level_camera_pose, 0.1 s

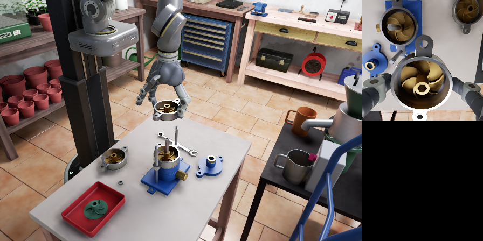R -26 485 763, 0 100 0, -83 0 56, 84, tips 0 -56 176, 30 100 174, 0 51 178, -30 95 176. Camera 713, 3 58 82, 100 -5 0
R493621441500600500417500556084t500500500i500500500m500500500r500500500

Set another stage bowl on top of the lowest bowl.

R494618428500600500415500553070t500534494m500450486
